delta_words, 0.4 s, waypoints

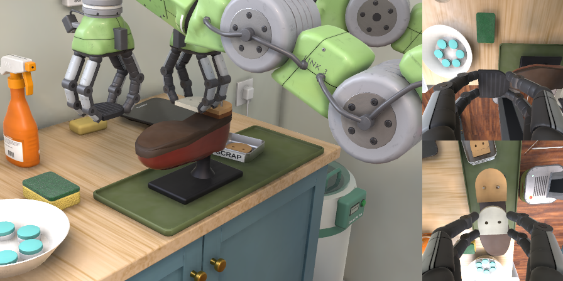R -15 347 1040, 0 100 0, 75 0 -66, 48, tips 19 -31 146, 18 32 146, -18 36 146, -18 -33 147. L -156 324 907, 0 100 0, 66 0 75, 43, tips 19 29 146, 18 -30 146, -18 -30 146, -18 29 146. Base. Camera 530, 2 38 92, 100 -5 0

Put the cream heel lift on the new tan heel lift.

R right 32 up 11 away 39 tipaway 0 close 15t500505499i500489498m500491499r500511498 L right 0 close 15t498465485i507552468m507552469r507449470 B500500500
